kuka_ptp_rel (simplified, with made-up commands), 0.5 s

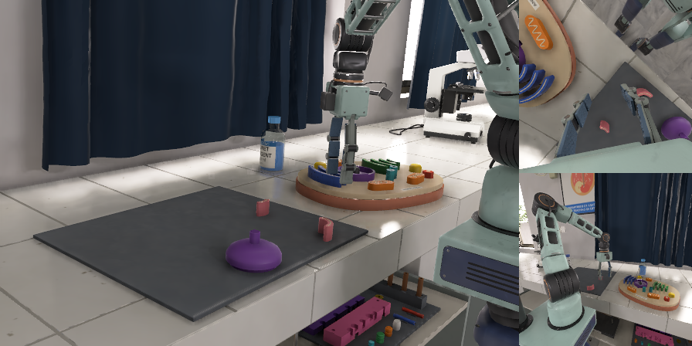R joints -65 32 -83 122 37 59 87, 405 -19 120, 1 0 -100, -82 57 -1, 68. Torso joints 437. Base. Camera -204 952 400, 63 -73 -25, -75 -66 5

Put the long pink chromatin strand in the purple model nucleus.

PTP_REL {A1 -18.22, A2 4.35, A3 -3.05, A4 7.38, A5 7.30, A6 -2.59, A7 14.45}
